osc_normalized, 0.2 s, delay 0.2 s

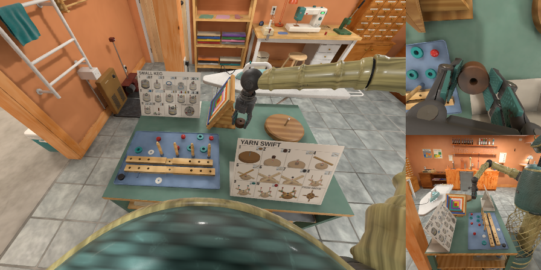R 693 -158 1004, 0 0 -100, -40 -92 0, 49. Base. Head 3 50. Camera 127 3 1561, 64 4 -77, 6 -100 0

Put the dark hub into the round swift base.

[0.089, -0.287, 0.035, -0.004, 0.001, -0.034, 0.28, 0.000, 0.000, 0.000, 0.000, 0.000]
